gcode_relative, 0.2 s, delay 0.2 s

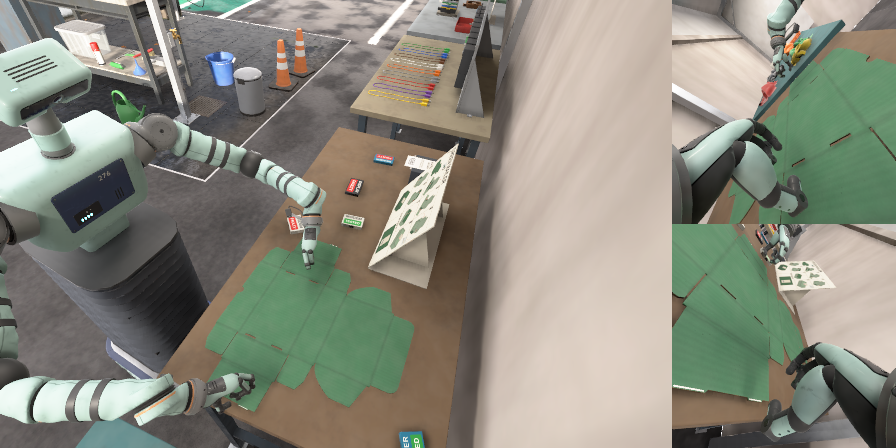R 657 -165 845, 32 6 -95, 44 87 20, 25, tips 13 13 90, 13 65 91, 5 36 62. L 593 243 847, 17 -16 -97, -45 86 -23, 25, tips 13 -13 91, 13 -65 91, 5 -36 62. Base. Camera 942 -302 1695, -31 62 -72, 88 48 4

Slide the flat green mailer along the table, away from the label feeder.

T1 G91 G1 X-0.8 Y3.4 Z-5.7 A-0.4 B0.6 C0.8 S24.8
T2 G91 G1 X0.0 Y-3.8 Z-5.8 A0.6 B0.3 C-2.0 S24.6
